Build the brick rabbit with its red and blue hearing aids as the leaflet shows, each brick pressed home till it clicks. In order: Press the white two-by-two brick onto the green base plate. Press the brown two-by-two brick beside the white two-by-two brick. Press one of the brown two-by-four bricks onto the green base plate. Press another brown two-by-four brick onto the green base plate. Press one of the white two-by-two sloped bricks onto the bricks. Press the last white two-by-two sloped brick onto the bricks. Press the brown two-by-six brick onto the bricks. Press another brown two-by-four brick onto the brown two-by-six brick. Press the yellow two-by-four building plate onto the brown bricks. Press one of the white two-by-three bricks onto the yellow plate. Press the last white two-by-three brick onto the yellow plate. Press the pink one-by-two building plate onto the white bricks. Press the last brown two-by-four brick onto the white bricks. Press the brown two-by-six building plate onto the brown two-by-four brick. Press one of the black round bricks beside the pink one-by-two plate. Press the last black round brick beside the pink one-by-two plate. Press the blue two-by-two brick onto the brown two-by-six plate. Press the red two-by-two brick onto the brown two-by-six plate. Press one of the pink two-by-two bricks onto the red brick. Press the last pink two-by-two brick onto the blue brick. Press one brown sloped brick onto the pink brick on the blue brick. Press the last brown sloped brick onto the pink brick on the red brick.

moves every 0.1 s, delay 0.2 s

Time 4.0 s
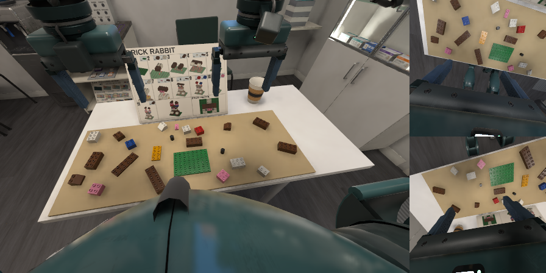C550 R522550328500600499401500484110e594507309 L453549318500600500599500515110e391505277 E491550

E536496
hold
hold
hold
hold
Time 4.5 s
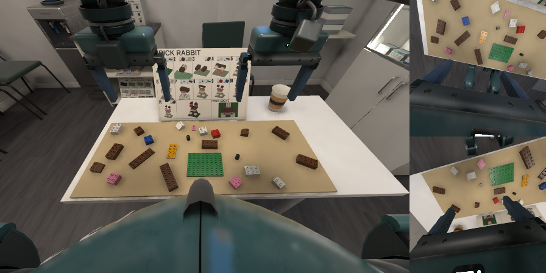C549 R537550324500600499400500499110e605507294 L467550324500600500600500500110e399506293 E500549

hold
hold
R496505504500504500460 L497504504500498500460
R491511510500508500460 L492509509500496500460
R483521518500515500460 L485518518500492500460
R476529525500522500460 L479525524500489500460
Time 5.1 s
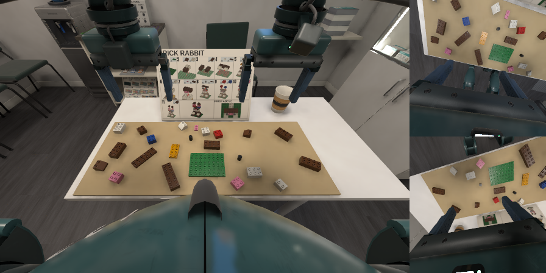C549 R535552326500600499400500506097e603508295 L466551326500600500600500502097e398507294 E500549

R472534530500526500460 L475530529500486500460
R471535531500527500467 L473532531500485500467
R470536531501528500500 L473532532500485500500
R470536532501528500500e464511519 L472532532500485500500
R470536532501528500500e462513518 L472532532501485500500e498512502
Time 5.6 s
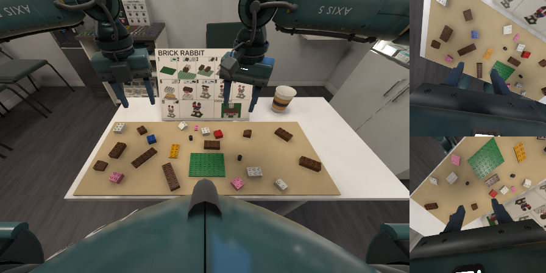C549 R521570340500600499413501549052e588513306 L454566341501600499597500526052e394515294 E500549

R471536531501528500500e462517516 L472532531501485500500
R472538530501527501500e463520514 L473531531501485500500
R475539528501527501500 L474532530500485501500
R480541522501526500500 L478534527500486501500
R485542516500524500500 L482536522501487500500
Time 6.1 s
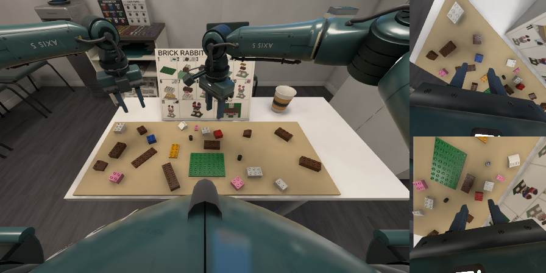C549 R507590356500600499447501585046e568522314 L439583357501600500586500552046e395523297 E500549

R490540511501520501500 L488535514501489500500
R494535507501516500500 L494530508500492500500
R497525503501510500500 L498521503500496500500
R499515501 L499513501
R500506500 L499506500
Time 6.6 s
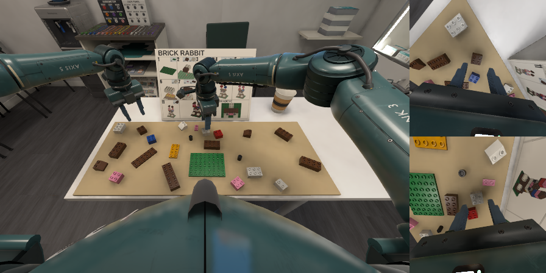C549 R502609361500600499478501597046e559533316 L434600364501600500576500566046e397531300 E500549

R500502500
hold
hold
R500498499499500500500
R500497498
R500500498
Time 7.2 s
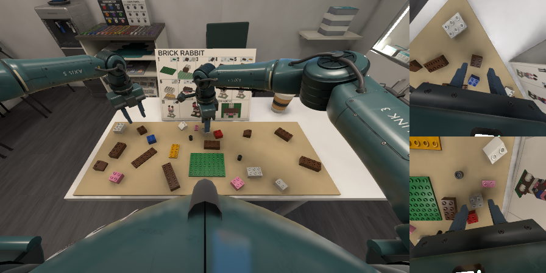C549 R502610361500600500478500598046e558534316 L433601364501600500576500566046e397531300 E500549

R501503499
R501504499
hold
hold
hold
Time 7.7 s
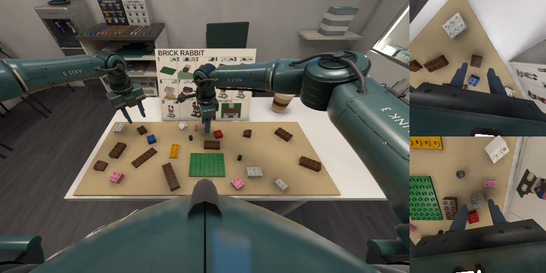C549 R502611360500600499478501598046e559534316 L433601364501600500576500566046e397531300 E500549

R499505501500499500500
R499511501
R499514500
R500513500
R500510500
R500506500
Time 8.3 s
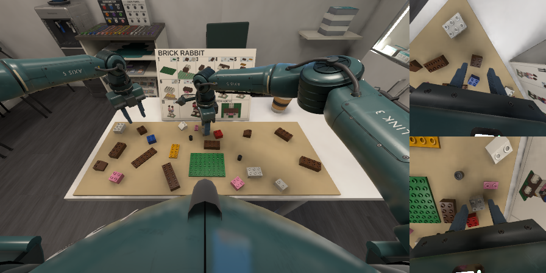C549 R502615360500600499477501597046e558537316 L433601364501600500576500566046e397531300 E500549

R500503500
hold
hold
R501500500500500500460
R500500500500500500460
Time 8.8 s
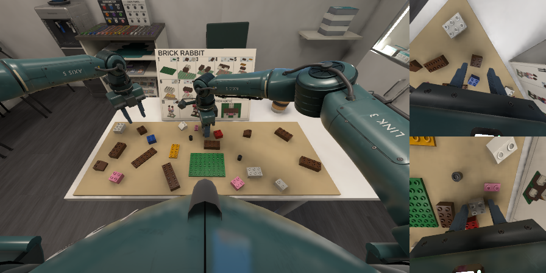C549 R502617360500600499477501597046e557538316 L433601364501600500576500566046e397531300 E500549

R500500500500500500460
R500500500500500500465
hold
hold
hold
hold
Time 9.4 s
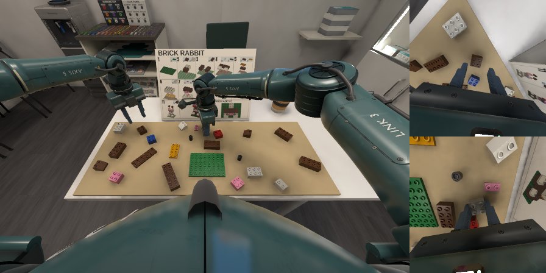C549 R502617360500600499477501597030e558538316 L433601364501600500576500566046e397531300 E500549

R500497500 L500501499
R500493499 L501504497
R500483494500501500500 L500513496
R500474486500502500500 L500520496500499501500
R500476470500504500500 L500520497
R501486455500507500500e521476497 L501514499500500500500
R502495446500508500500 L500507500
